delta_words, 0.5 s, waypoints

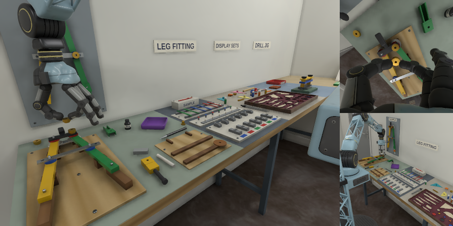R -340 187 528, 0 100 0, 100 0 10, 14, tips 0 -21 158, 30 96 176, 0 17 160, -30 95 176. Camera 297, -1 33 95, 100 4 0

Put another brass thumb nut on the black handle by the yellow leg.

R left 50 down 14 near 10 ccw 2 tipleft 1 close 14t500505497i500500500m500492496r500500500
